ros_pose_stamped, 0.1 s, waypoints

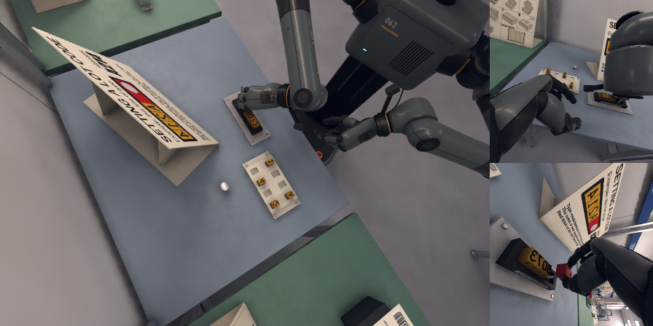R 515 -293 76, -24 -60 -77, 78 -59 22, 7, tips 17 30 123, 25 62 124, 6 45 64, -14 43 57. L 468 -44 121, -11 -72 -68, -99 1 15, 17, tips 16 -23 123, 26 -70 125, 6 -44 75, -13 -40 66. Base. Camera 879 -118 715, -29 -8 -95, -58 80 11
right_pose: {position: {x: 0.5154, y: -0.2933, z: 0.0761}, orientation: {x: 0.858, y: 0.384, z: -0.247, w: 0.238}}
right_gripper: {position: 0.0071}
right_thumb: {thumb_x: 0.0174, thumb_y: 0.0300, thumb_z: 0.1230}
right_index: {index_x: 0.0249, index_y: 0.0621, index_z: 0.1243}
right_middle: {middle_x: 0.0056, middle_y: 0.0451, middle_z: 0.0637}
right_ring: {ring_x: -0.0136, ring_y: 0.0430, ring_z: 0.0567}
left_pose: {position: {x: 0.4676, y: -0.0442, z: 0.1212}, orientation: {x: 0.665, y: -0.631, z: 0.229, w: 0.327}}
left_gripper: {position: 0.0168}
left_thumb: {thumb_x: 0.0163, thumb_y: -0.0234, thumb_z: 0.1233}
left_index: {index_x: 0.0256, index_y: -0.0697, index_z: 0.1250}
left_middle: {middle_x: 0.0056, middle_y: -0.0436, middle_z: 0.0745}
left_ring: {ring_x: -0.0131, ring_y: -0.0401, ring_z: 0.0664}
base: {forward: 0.0000, left: 0.0000, turn_left: 0.000}

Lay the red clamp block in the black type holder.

right_pose: {position: {x: 0.5151, y: -0.2932, z: 0.0752}, orientation: {x: 0.859, y: 0.382, z: -0.245, w: 0.238}}
right_gripper: {position: 0.0000}
right_thumb: {thumb_x: 0.0194, thumb_y: 0.0450, thumb_z: 0.1190}
right_index: {index_x: 0.0239, index_y: 0.0492, index_z: 0.1194}
right_middle: {middle_x: 0.0056, middle_y: 0.0451, middle_z: 0.0636}
right_ring: {ring_x: -0.0135, ring_y: 0.0431, ring_z: 0.0567}
left_pose: {position: {x: 0.4671, y: -0.0444, z: 0.1215}, orientation: {x: 0.663, y: -0.635, z: 0.227, w: 0.326}}
left_gripper: {position: 0.0176}
left_thumb: {thumb_x: 0.0164, thumb_y: -0.0233, thumb_z: 0.1234}
left_index: {index_x: 0.0255, index_y: -0.0697, index_z: 0.1250}
left_middle: {middle_x: 0.0056, middle_y: -0.0436, middle_z: 0.0733}
left_ring: {ring_x: -0.0132, ring_y: -0.0402, ring_z: 0.0661}
base: {forward: -0.0004, left: 0.0000, turn_left: 0.000}
